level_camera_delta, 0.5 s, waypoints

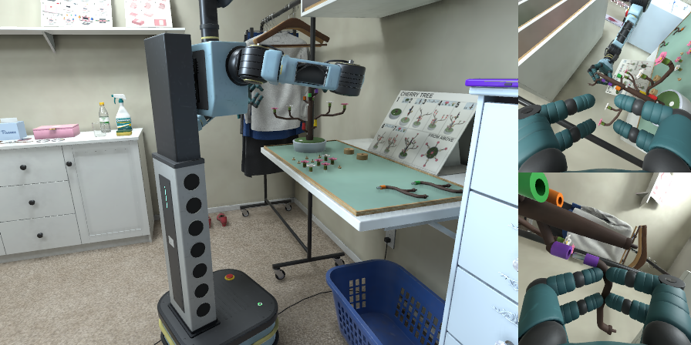R 275 17 1517, -29 2 96, -34 -94 -8, 2, tips 19 -9 107, 19 9 107, -19 8 107, -19 -9 107. L 15 72 1579, 87 -17 -47, -6 89 -45, 20, tips 19 18 109, 19 -18 109, -19 -18 109, -19 19 109. Base. Camera 1168, -1 29 96, 100 3 0

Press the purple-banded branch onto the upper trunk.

R500510500500500500498t500507495i500489492m500489490r500513489 L500500500500500500501i500499500m500501499r500500500 B500500500
